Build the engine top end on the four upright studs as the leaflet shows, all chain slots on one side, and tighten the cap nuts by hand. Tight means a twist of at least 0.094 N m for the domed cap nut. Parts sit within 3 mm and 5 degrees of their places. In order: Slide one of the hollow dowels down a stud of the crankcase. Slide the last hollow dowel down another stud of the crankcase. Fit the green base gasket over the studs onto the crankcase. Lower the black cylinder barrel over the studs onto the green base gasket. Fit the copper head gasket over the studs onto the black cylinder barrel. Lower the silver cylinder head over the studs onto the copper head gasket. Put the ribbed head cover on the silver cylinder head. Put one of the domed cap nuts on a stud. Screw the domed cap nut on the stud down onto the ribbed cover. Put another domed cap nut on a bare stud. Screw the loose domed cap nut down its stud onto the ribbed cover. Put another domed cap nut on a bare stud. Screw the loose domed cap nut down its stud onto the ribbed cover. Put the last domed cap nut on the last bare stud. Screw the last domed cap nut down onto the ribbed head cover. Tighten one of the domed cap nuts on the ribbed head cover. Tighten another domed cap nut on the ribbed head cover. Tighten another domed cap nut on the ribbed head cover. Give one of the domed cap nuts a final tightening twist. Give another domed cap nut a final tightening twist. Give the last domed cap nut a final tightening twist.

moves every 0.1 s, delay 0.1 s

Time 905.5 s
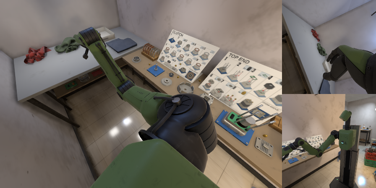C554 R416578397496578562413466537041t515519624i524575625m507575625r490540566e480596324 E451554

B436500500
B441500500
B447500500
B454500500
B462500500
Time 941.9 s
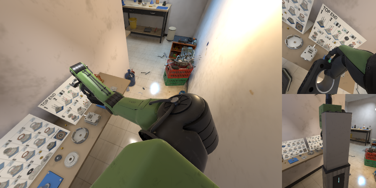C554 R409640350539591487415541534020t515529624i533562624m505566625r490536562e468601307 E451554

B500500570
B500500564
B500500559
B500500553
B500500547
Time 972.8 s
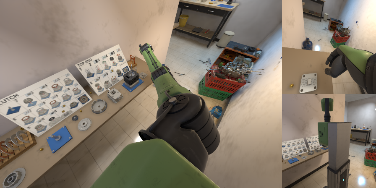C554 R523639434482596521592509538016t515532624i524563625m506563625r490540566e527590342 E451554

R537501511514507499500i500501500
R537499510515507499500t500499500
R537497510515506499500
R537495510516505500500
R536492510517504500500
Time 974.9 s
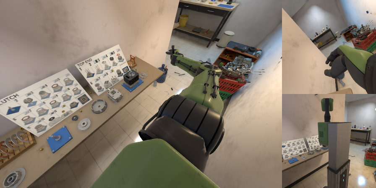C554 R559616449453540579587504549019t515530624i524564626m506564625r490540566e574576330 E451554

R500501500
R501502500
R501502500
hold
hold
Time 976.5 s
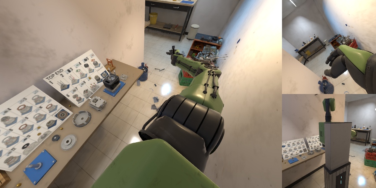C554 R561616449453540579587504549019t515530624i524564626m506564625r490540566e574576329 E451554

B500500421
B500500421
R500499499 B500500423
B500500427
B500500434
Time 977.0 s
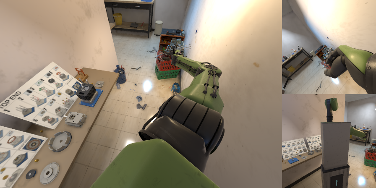C554 R561616448453540579587504549019t515530624i524564626m506564625r490540566e574576330 E451554

R499500500 B500500441
B500500451
R498500500 B500500461
B500500472
R498500500 B500500484
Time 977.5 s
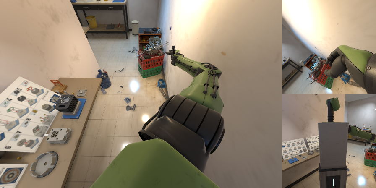C554 R560616449453540579587504549019t515530624i524564626m506564625r490540566e573576330 E451554

R497500500 B503500495
B514500500
R498500501500500500500 B529500501
B541500500
B544500500
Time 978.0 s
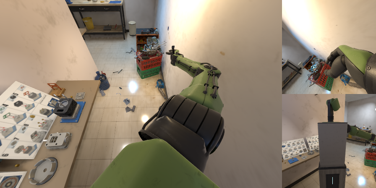C554 R560616449453539579587504549019t515530624i524564626m506564625r490540566e573577330 E451554

B537500500
R501499498 B523500500
B507500502
B499500508
B498500518
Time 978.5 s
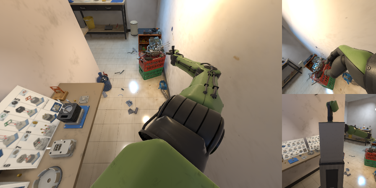C554 R560616449453540579587505549019t515530624i524564626m506564625r490540566e573577330 E451554

B500500528
R495501502 B500500537
B500500546
R499499499 B500500553
B500500560
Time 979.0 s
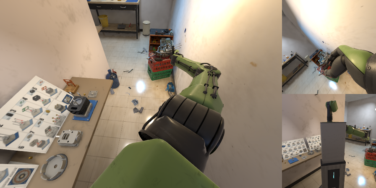C554 R559616449453540579587504549019t515530624i524564626m506564625r490540566e573577330 E451554

R499500500 B500500566
R498500501 B500500572
B500500576
B500500579
R499499499500499500500 B500500581
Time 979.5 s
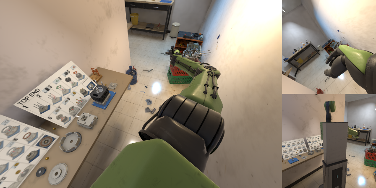C554 R559616449453540579587504549019t515530624i524564626m506564625r490540566e573577330 E451554

B500500583
B500500584
B500500583
B500500580
B500500577
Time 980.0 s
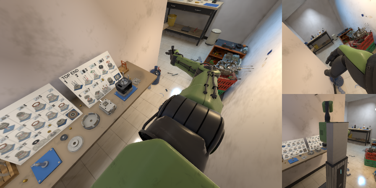C554 R559616449453540579587504550019t515530624i524564626m506564625r490540566e573577329 E451554

B500500572
B500500567
B500500562
R501500500 B500500555
B500500547
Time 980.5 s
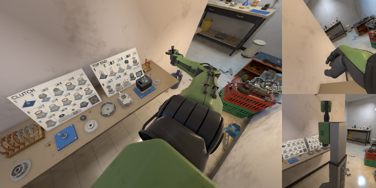C554 R559616449453540579587504550019t515530624i524564626m506564625r490540566e573577330 E451554

R501499499 B500500538
R501499499 B500500529
B500500520
R502500499500501500500 B500500511
hold
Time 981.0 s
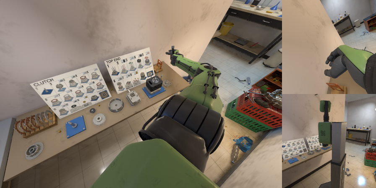C554 R560616449453540579587504549019t515530624i524564626m506564625r490540566e573577330 E451554

hold
hold
R500501500 B500500500
R500506500e500507500
R499513500e500514500
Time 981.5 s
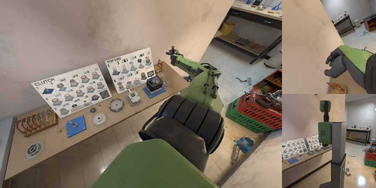C554 R560616449453540579587504549019t515530624i524564626m506564625r490540566e573577330 E451554

R500520500e500520500
R500525500e499525500
R500529499e498528499
R499526499e498526500
R500523500e499524500
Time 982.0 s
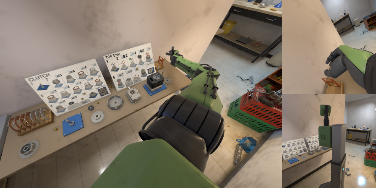C554 R560618449453540579587505549019t515530624i524564626m506564625r490540566e573578329 E451554

R500521500e500522500
R500522499e500522500
R500523499e500523500
R500523500e499524500
R500523500e499523500
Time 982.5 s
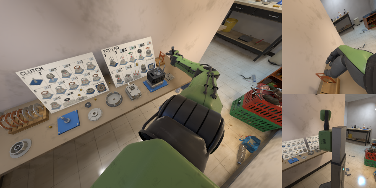C554 R560618449453540579587505549019t515530624i524564626m506564625r490540566e572578329 E451554

R500521499e501521500
R500516499e503515500
R500508500e502509500
hold
R499500499
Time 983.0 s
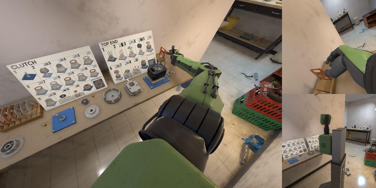C554 R560616449453540579587504549019t515530624i524564626m506564625r490540566e573577330 E451554

hold
hold
hold
R497503508501501501500
R493505515502501501500
R490508515501501501500
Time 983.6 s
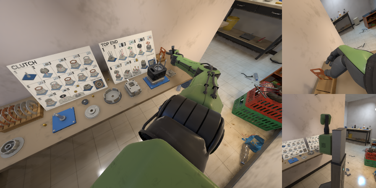C554 R559617451454539580587505549019t515530624i524564626m506564625r490540566e568583331 E451554

R491507511
R494504507500500501500
R495502505
R496501503
R498501502
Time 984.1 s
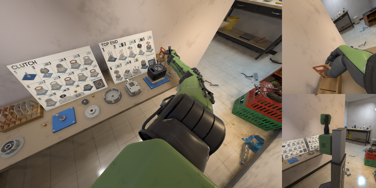C554 R555620455453538580587506548019t515530624i524564626m506564625r490540566e560587333 E451554

hold
hold
hold
R499497500
R498495501
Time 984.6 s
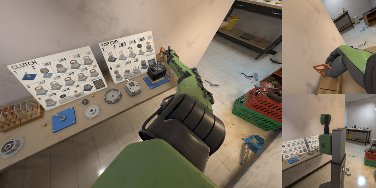C554 R555620456453538580587505548019t515530624i524564626m506564625r490540566e560587333 E451554

R498496501
R499498500500500500500
hold
hold
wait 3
R499499501
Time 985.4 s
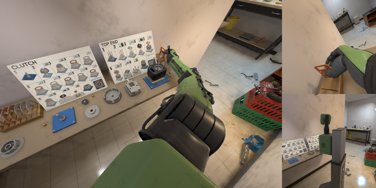C554 R554619456454537580588505548019t515530624i524564626m506564625r490540566e560587334 E451554

hold
hold
hold
Rt500505500i500495500m500495500
hold
Ri500494500m500495500
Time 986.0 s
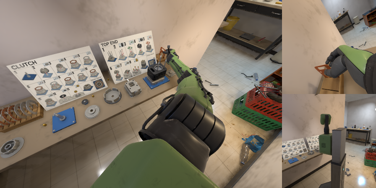C554 R554619456454537580588505548012t515533624i524560626m506560625r490540566e559587334 E451554

Rt500504500i500494500m500495500
Rt500504500i500494500m500495500
Rt500504500i500494500m500495500
Rt500504500i500495500m500495500
Rt500504500m500496500
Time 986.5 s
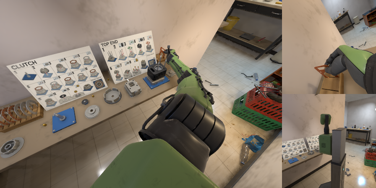C554 R554619456454537580588505548000t515538625i524552626m506553626r490540566e559587334 E451554

Rt501505498i499496498m500498498
Rt502515494i497492497m500494496r500500497
Rt503524489i496488495m499490494
Rt503526488i496487494m499489494r500500497
Ri496486494m499488494r500500497
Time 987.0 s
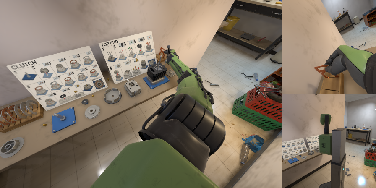C554 R554619456454537580588505548000t515540624i524551626m506552625r490541563e559587334 E451554

Rr500496499
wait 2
Rr500497502
hold
Rr500498502
hold
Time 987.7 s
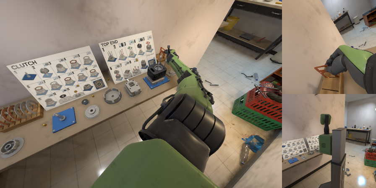C554 R554619456454537580588505548000t515540624i523551626m508551625r490534565e559587334 E451554

hold
R500500499
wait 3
R500498500
R500491500e499491500
R500482500e499482500
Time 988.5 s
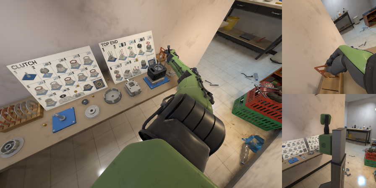C554 R554619456454537580588505548000t515540624i523551626m508551625r490534565e560586334 E451554

R500476499e500477500
R499476499e501477500
R500479500e500479500
R500486500e499486500
Re500495500
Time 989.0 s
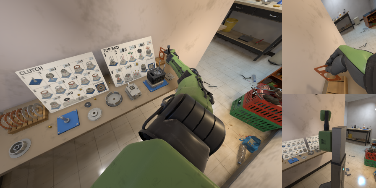C554 R554619456454537580588505548000t515540624i523550626m508551625r490534565e559587334 E451554

hold
hold
hold
hold
R500496500
R500489500e501490500
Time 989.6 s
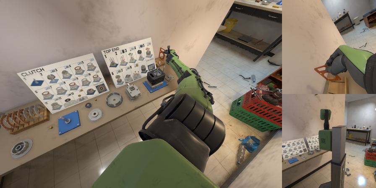C554 R554619456454537580588505548000t515540624i523550626m508551625r490534565e560587334 E451554

R500480500e500481500
R500473499e501475500
R500471499e503475500
R500473500e502476500
R500475500e501477500
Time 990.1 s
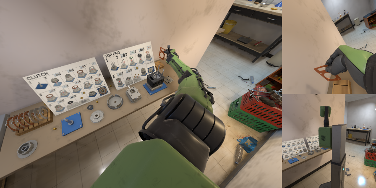C554 R554617456454537581588505548000t515540624i523550626m508551625r490534565e560585334 E451554

R499478500e499478500
R500482500e496480501
R500490500e496489501
hold
hold
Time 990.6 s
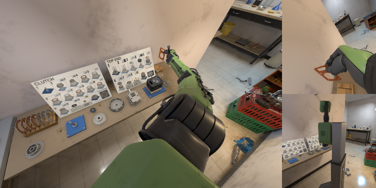C554 R554619456454537580588505548000t515540624i523550626m508551625r490534565e559587334 E451554

hold
hold
hold
B500500496
B499500487
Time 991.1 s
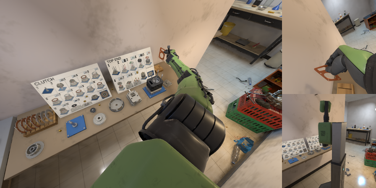C554 R554619456454537580588505548000t515540624i523550626m508551625r490534565e559587334 E451554

B498500473
R502499499 B497500460
R503499498 B496500449
R502499499500500500500 B495500441
R501499499 B495500433
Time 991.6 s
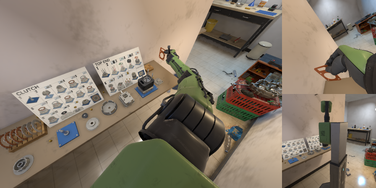C554 R555619456454538580588505548000t515540624i523550626m508551625r490534565e560587334 E451554

R501499499 B495500427
B495500423
B494500421
B494500421
R500499499 B494500424
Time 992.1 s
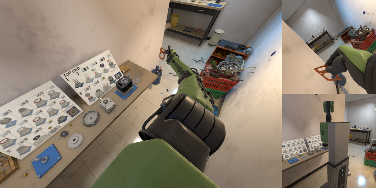C554 R555619456454538580588505548000t515540624i523550626m508551625r490534565e560587333 E451554

B494500429
R499499500 B495500436
B496500445
R498499500 B497500455
B497500467
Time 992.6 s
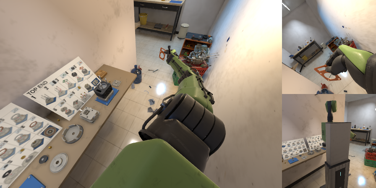C554 R555619456454537580588505548000t515540624i523550626m508551625r490534565e560587334 E451554

R498499501 B498500479
R498499501
R497499501
hold
hold
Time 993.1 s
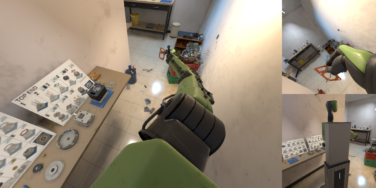C554 R554619456454537580588505548000t515540624i523550626m508551625r490534565e560587334 E451554

hold
hold
R475506497501491496500
R450512494502481491500
R439514491503477489500
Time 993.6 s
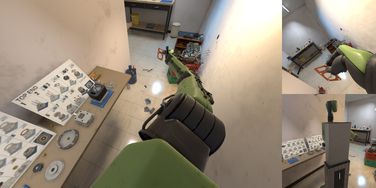C554 R544622455446540574581499559000t515540624i523550626m508551625r490534565e558590333 E451554

R440510489505478489500
R440508486507478489500
R440505483508478489500
R441503480510479489500
R442502477512480489500
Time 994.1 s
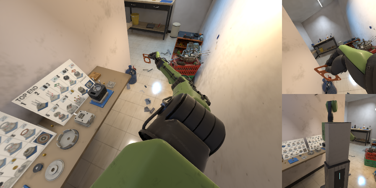C554 R511626446429545555549476584000t515540624i523550626m508551625r490534565e552598331 E451554

R442501474513480490500
R443500471514481491500
R445498469516482492500
R447497466517483492500
R448495464518484493500
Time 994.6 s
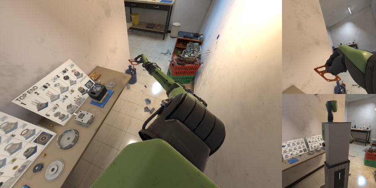C554 R481626431421545541513447583000t515540624i523551626m508551625r490534565e546606326 E451554

R450494461520485495500
R451494459520487496500
R453493457521488497500
R455492455521490499500
R458492453521492501500
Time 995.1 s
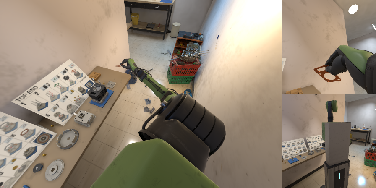C554 R455622409415536538492419558000t515540624i523551626m508551625r490534565e538615319 E451554

R459491451521494502500
R461491450521496503500
R463491448519498505500
R465492446517500506500
R467492444516503507500
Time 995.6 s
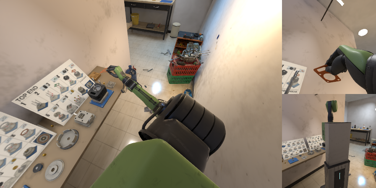C554 R433617382411515543496403525000t515540624i523551626m508551625r490534565e526626305 E451554

R469492444514505508500
R471490445513508508500
R475489450512511507500
R480494461509512504500
R484499473506511502500
